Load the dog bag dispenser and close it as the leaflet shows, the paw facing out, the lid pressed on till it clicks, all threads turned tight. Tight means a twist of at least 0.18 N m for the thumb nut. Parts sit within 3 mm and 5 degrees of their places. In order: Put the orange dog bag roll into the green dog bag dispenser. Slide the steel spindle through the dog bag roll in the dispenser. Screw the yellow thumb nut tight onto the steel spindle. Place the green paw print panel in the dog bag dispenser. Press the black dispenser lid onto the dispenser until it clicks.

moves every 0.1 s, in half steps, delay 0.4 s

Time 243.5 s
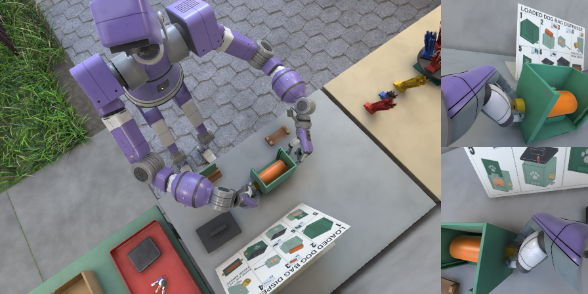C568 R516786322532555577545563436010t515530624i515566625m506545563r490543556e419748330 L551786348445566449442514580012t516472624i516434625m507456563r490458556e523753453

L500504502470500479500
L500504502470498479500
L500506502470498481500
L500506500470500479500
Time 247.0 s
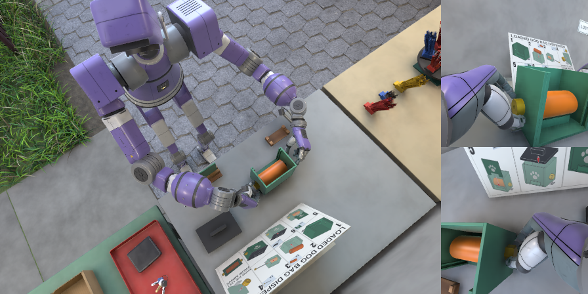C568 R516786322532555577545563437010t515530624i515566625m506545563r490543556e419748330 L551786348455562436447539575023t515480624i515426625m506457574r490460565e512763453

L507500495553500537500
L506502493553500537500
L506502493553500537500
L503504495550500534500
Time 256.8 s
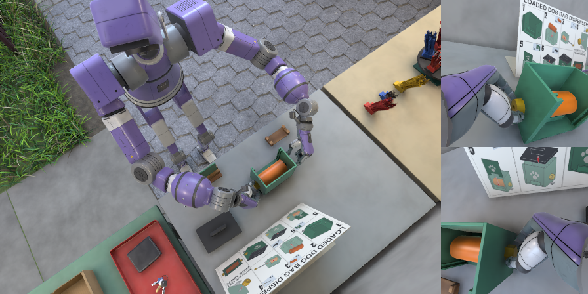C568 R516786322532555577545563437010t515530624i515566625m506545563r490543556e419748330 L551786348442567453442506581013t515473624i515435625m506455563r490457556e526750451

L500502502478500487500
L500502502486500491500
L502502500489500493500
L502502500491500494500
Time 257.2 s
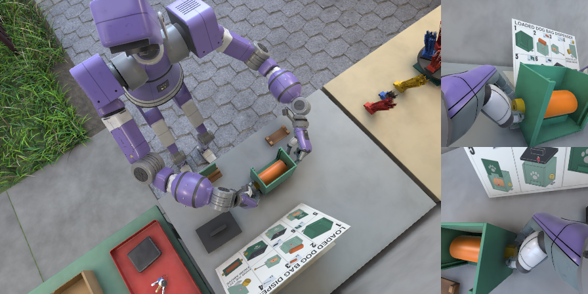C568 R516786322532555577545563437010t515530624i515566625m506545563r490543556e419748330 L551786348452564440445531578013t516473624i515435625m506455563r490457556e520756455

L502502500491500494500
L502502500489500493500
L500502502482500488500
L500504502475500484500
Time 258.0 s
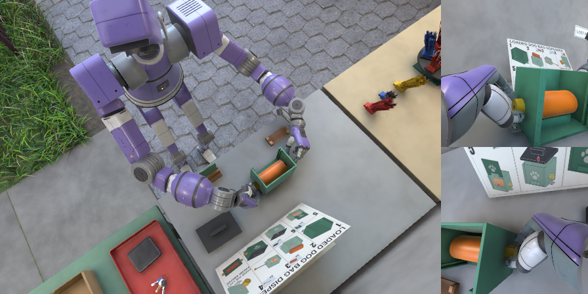C568 R516786322532555577545563437010t515530624i515566625m506545563r490543556e419748330 L551786348461557428451554569013t516473624i515435625m506455563r490457556e510764453

hold
Lt503463484i507536482
Lt501481495i503518494
Lt500501500i501500500
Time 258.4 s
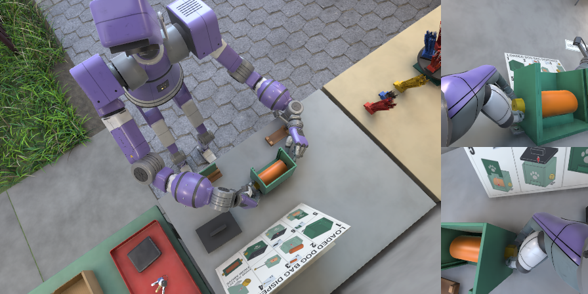C568 R516786322532555577545563436010t515530624i515566625m506545563r490543556e419748330 L551786348467549419457569559013t516473624i515435625m506455563r490457556e503769447

Li500499500
Lt500501500i500499500
Lt500501500i500498500
L500500500t500502500i500497500
Lt499506500i499493500m500501505r500502504
Lt499505500i499495500m500502507r500503506
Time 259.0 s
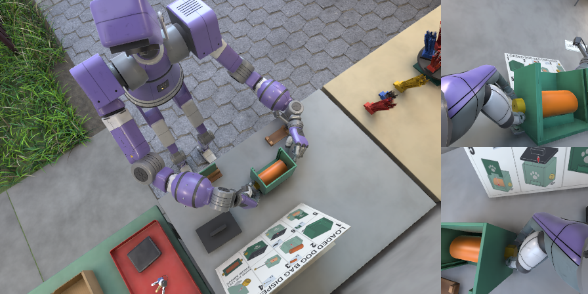C568 R516786322532555577545563437010t515530624i515566625m506545563r490543556e419748330 L551787348467549419457569559016t516475624i516433625m506455563r490457556e503769447

Lt499502500m500502508r500503507
Lm500500506r500501506
L504500499514500509500m500499504
L505496497535502525500m500500502e550464540
L505494495550502534500m500500502
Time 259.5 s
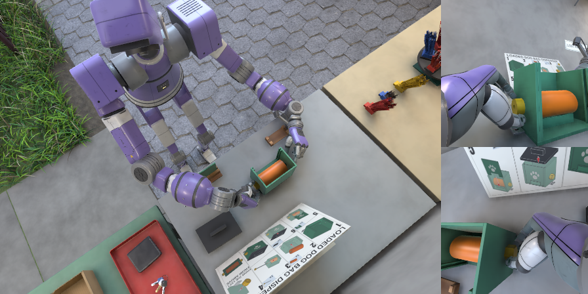C568 R516786322532555577545563437010t515530624i515566625m506545563r490543556e419748330 L551787348466549419457569559024t516480624i515427626m506456567r490459560e503769447

L505496495553500537500
L505496495553500539500r500500501
L505498495553500539500
L507500495553498537500
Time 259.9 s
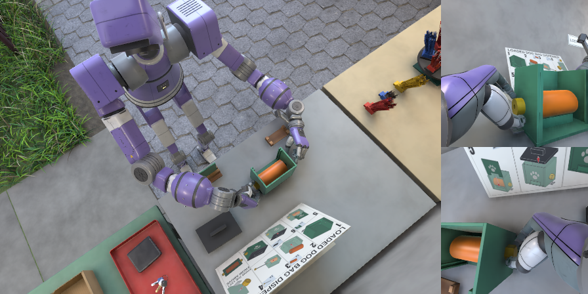C568 R516786322532555577545563437010t515530624i515566625m506545563r490543556e419748330 L551787348462555425453558566024t515480624i515426626m506457573r490460565e508766450

L509500496555498537500
L507500495553498537500
L506500493555500539500
L506504493555500539500
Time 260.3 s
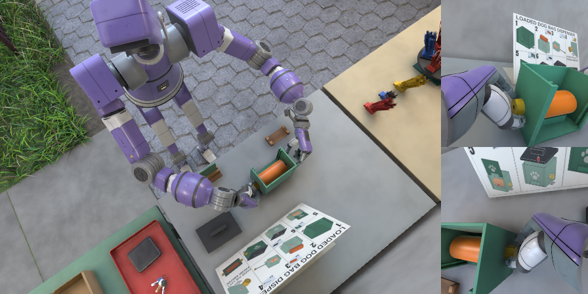C568 R516786322532555577545563437010t515530624i515566625m506545563r490543556e419748330 L551786348445566448444516581023t515480624i515426626m506457574r490460566e523753453

L506504493553500537500
L503502495541500526500
hold
L502500500505502503500
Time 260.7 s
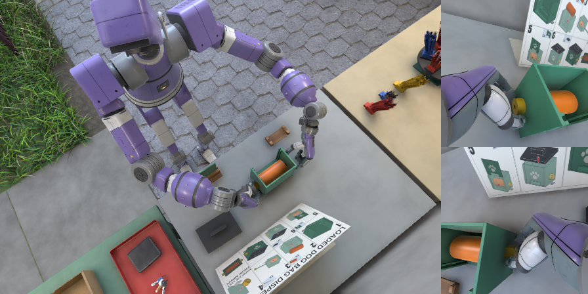C568 R516786322532555577545563436010t515530624i515566625m506545563r490543556e419748330 L551787348428564473445470578023t515480624i515426626m506457574r490460566e532744441

L502502502
hold
Li500501500
Lt500495500i500506500
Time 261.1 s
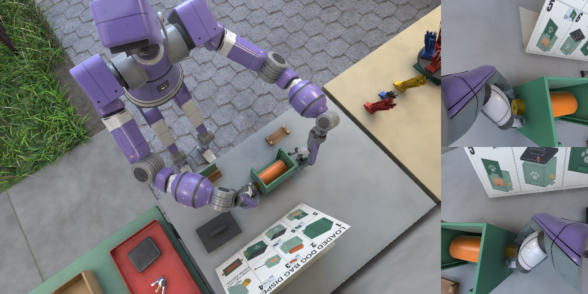C568 R516786322532555577545563437010t515530624i515565625m506545563r490543556e419748330 L552786347416554489453440565023t515480624i515426626m506457574r490460566e533737425

hold
Li500506500
Lt500496500i500506500
Lt500501500i500506500
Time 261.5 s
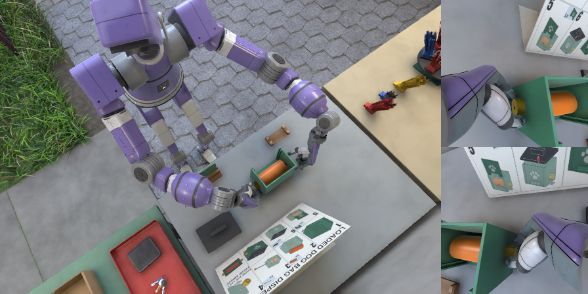C568 R516786322532555577545563437010t515530624i515566625m506545563r490543556e419748330 L552787347416553490454440565023t515480624i515427626m506457574r490460566e533737425

Lt500492498i501509497m500499499r500500499
L500500500t502477493i504523491m500500497r500500497
Lt504463485i507535483m500500497
L500498502493500494500t504462484i507536482m500500497r500500497
L500498502480500487500t504462483i507537481m500500497r500500497
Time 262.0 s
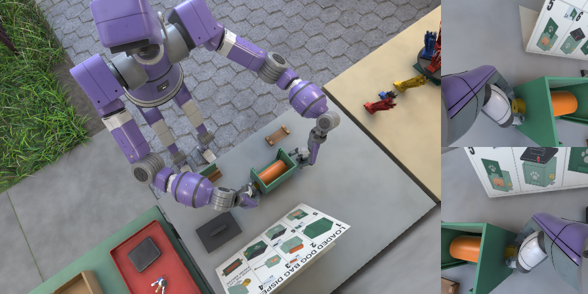C568 R516786322532555577545563437010t515530624i515565625m506545563r490543556e419748330 L552787347416553490454440565016t515476624i515433626m506457574r490460566e533737425

L499498504473500482500m500500497
L499498504470498481500m500500497r500500497e500518564
L499498504470498479500m500500497
L499498504470500481500m500500497r500499497
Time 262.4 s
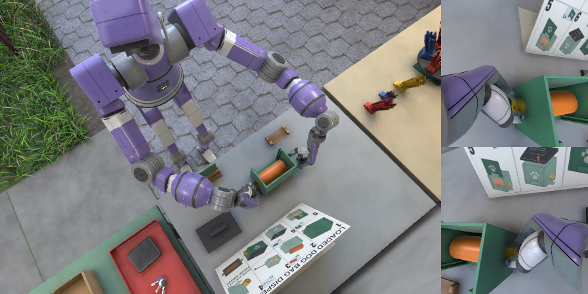C568 R516786322531555577545563437010t515530624i515565625m506545563r490543556e419748330 L551787347417555488452443567012t515473624i515435625m506456571r490460563e533738426

L499498504471500481500
L499498504470500481500m500500497r500499498
L497500503470500481500
L497500503470500479500m500499498r500499499
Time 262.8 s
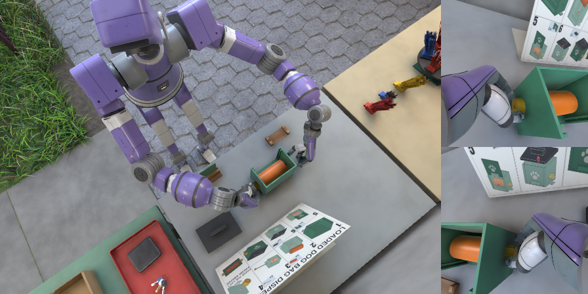C568 R516786322532555577545563437010t515530624i515566625m506545563r490543556e419748330 L551786347426563476445465576012t516473624i515435625m506456567r490460559e533742439

L498500502475500484500
L500500502482500490500
L500500500487500493500t502464484r500499499
L500500500490498491500
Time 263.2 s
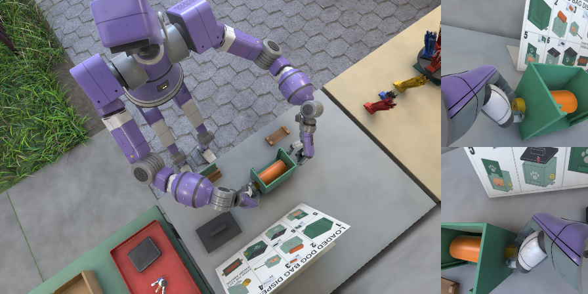C568 R516786322532555577545563437010t515530624i515566625m506545563r490543556e419748330 L551786348435567463442490581012t517472624i515434625m507456563r490459557e530746448

L500500500490498491500
L500500500487498493500
L500500500487500493500
L500500500487500493500
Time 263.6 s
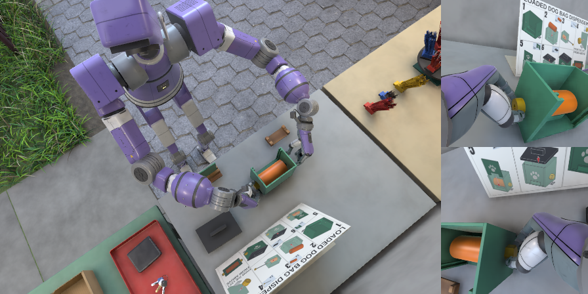C568 R516786322532555577545563437010t515530624i515566625m506545563r490543556e419748330 L551786348441567455442503582013t517472624i515434625m507455563r490457556e527749452

R502500500500500500500 L502500500503500503500
Lt500464484i508539480
R502500500
hold
